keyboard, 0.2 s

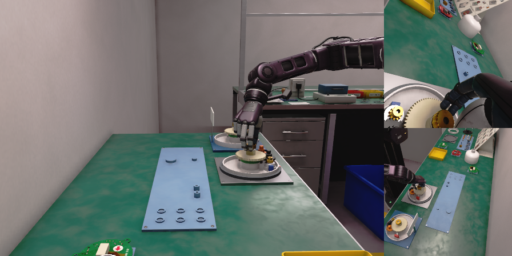R 160 255 825, 1 100 1, -52 1 -85, 31, tips 12 18 104, 20 61 105, 5 61 106, -8 34 55, -18 33 50. Base. Camera 332, 0 24 97, 100 1 0

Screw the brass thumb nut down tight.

> q19 x10 thumb 0 3 0 index 0 -3 0 middle 0 -3 0
